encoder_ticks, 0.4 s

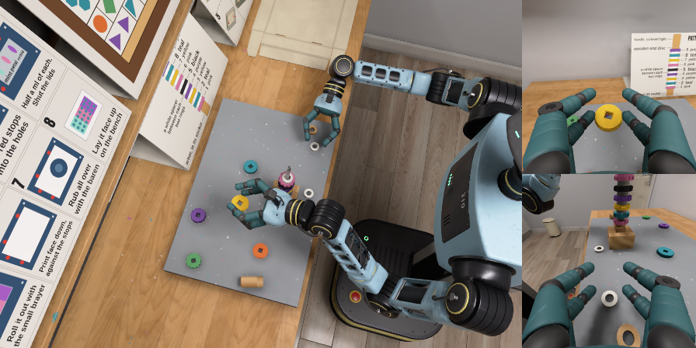R joints 6 38 -5 93 105 -82 8, 444 -186 78, 8 93 -37, 100 -9 0, 37, tips 19 -27 131, 19 27 131, -19 27 131, -19 -27 131. L joints 18 -3 -19 122 -12 -73 101, 589 113 252, 92 -8 -38, -9 -100 0, 34, tips 19 25 131, 19 -25 131, -19 -28 132, -19 27 132. Torso joints 685. Base. Camera 463 433 1264, 9 -37 -93, -97 -26 1
2112,2476,1991,3101,3245,1117,2143,37,19,-27,131,19,27,131,-19,27,131,-19,-27,131,2255,2010,1837,3431,1911,1212,3199,34,19,25,131,19,-25,131,-19,-28,132,-19,27,132,685,0,0,2048

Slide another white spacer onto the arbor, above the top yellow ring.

2112,2476,1991,3102,3245,1117,2143,38,19,-27,131,19,27,131,-19,27,132,-19,-27,131,2309,2066,1916,3465,2242,1154,3028,34,19,25,131,19,-25,131,-19,-19,130,-19,20,130,685,0,0,2048
